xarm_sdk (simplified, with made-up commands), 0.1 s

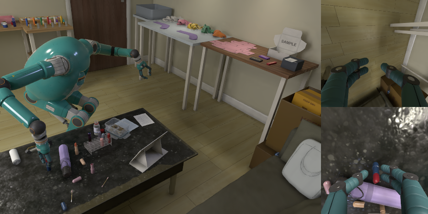R 211 -642 471, 2 2 -100, -80 60 0, 28, tips 0 -23 145, 12 22 146, -12 22 146. L 560 414 575, 47 19 -86, 67 56 48, 27, tips 0 23 145, 12 -21 146, -12 -21 146. Base. Camera 895 -1522 1438, -9 85 -51, 99 14 6
right.set_servo_cartesian([211.2, -642.0, 471.1, -179.9, 1.3, -126.6])
right.set_gripper_position(188)
right.move_thumb(0.0, -23.0, 145.1)
right.move_index(11.5, 22.0, 146.4)
right.move_middle(-11.5, 21.9, 146.4)
left.set_servo_cartesian([559.9, 413.6, 574.9, 150.7, 7.8, 125.5])
left.set_gripper_position(184)
left.move_thumb(0.0, 22.9, 145.5)
left.move_index(11.5, -21.4, 146.1)
left.move_middle(-11.5, -21.4, 146.1)
base.move(0.0, 0.0, 0.0)

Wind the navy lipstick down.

right.set_servo_cartesian([211.4, -641.6, 471.3, -179.9, 1.3, -126.6])
right.set_gripper_position(171)
right.move_thumb(0.0, -20.9, 145.1)
right.move_index(11.5, 19.6, 146.4)
right.move_middle(-11.5, 19.4, 146.4)
left.set_servo_cartesian([559.9, 413.6, 574.8, 150.7, 7.8, 125.5])
left.set_gripper_position(188)
left.move_thumb(0.0, 23.6, 144.9)
left.move_index(11.5, -21.7, 146.2)
left.move_middle(-11.5, -21.7, 146.2)
base.move(0.1, 0.0, 0.0)
